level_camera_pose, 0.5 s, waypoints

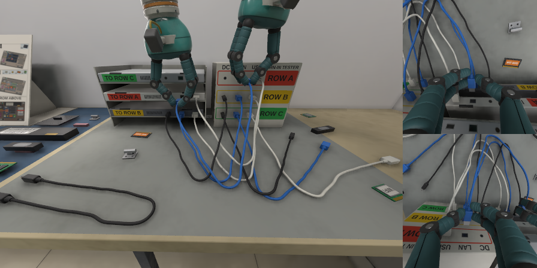R 102 31 321, -8 99 9, -98 -7 -18, 8, tips 0 -16 145, 12 8 146, -12 9 147. L -53 81 320, 9 99 11, -99 8 13, 8, tips 0 17 145, 12 -6 146, -12 -10 146. Base. Head 0 29. Camera 189, 0 48 88, 100 0 0
R525508330492599509402493482008t500500500i500500500m500500500 L487520330509599511401508513008t500500500i500500500m500500500 B500500500 E500500

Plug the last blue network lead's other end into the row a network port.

R525508333491599508402493481000t500509497i500494498m500491496 L487520332509599512401508513000t500492497i500507497m500507497
